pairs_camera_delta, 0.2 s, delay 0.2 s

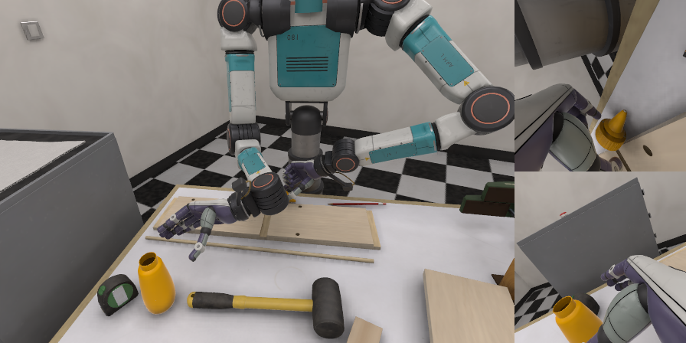R -169 148 616, -58 73 -36, -75 -30 59, 93, tips 15 -10 122, 21 103 119, 4 105 123, -13 105 119, -28 102 98. L 86 67 905, -75 66 3, 19 26 -95, 37, tips 15 -9 122, 15 -86 123, 6 -36 87, -8 -31 78, -18 -33 70. Camera 555, -5 -86 -50

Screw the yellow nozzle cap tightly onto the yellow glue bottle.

R: position x=+0 y=+0 z=+0 thumb thumb_x=+0 thumb_y=+0 thumb_z=+0 index index_x=+0 index_y=+0 index_z=+0 ring ring_x=+0 ring_y=+0 ring_z=+0 | L: position x=-3 y=+9 z=+4 rotation rx=+0.0 ry=+0.0 rz=-0.1 grip=+1 thumb thumb_x=+0 thumb_y=+0 thumb_z=+0 index index_x=+0 index_y=+0 index_z=+0 middle middle_x=+0 middle_y=+0 middle_z=+0 ring ring_x=+0 ring_y=+0 ring_z=+0 little little_x=+0 little_y=+0 little_z=+0
